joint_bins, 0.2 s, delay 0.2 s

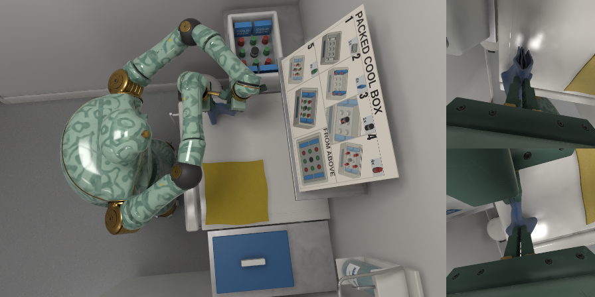R joints 144 -17 -94 76 -101 102 -118, 448 167 141, 28 1 -96, -3 -100 -2, 4. L joints 132 31 -96 87 -109 137 6, 517 166 140, -26 3 -96, -3 -100 -2, 8. Torso joints 156. Base. Camera 470 -246 1277, 1 21 -98, 100 -5 0

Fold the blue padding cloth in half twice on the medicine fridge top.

126 142 129 147 126 123 137 0 126 118 129 124 128 127 135 10 128 128 128 128
